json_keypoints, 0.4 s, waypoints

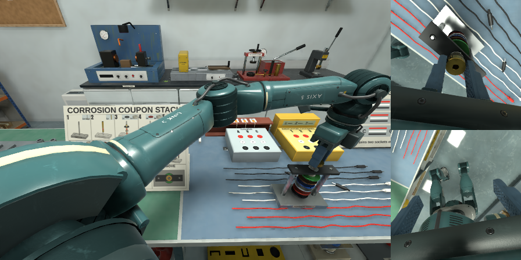R 335 -110 449, 0 0 -100, 0 -100 0, 110. L 562 36 178, -1 1 -100, 96 -28 -1, 29. Base. Head 44 34. Camera 93 61 496, 60 57 -56, 69 -72 0
{"right": {"points": [335.1, -110.5, 569.3, 335.1, -45.5, 449.3, 335.1, -175.5, 449.3]}, "left": {"points": [563.0, 34.8, 298.2, 584.8, 29.0, 177.9, 538.2, 42.4, 178.6]}, "base": [0.0, 0.0, 0.000], "head": [0.766, 0.595]}

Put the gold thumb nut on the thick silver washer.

{"right": {"points": [335.0, -110.5, 569.4, 335.0, -45.5, 449.4, 335.0, -175.5, 449.4]}, "left": {"points": [562.9, 34.9, 289.0, 580.7, 30.2, 168.7, 542.2, 41.2, 169.3]}, "base": [-0.1, 0.2, 0.000]}
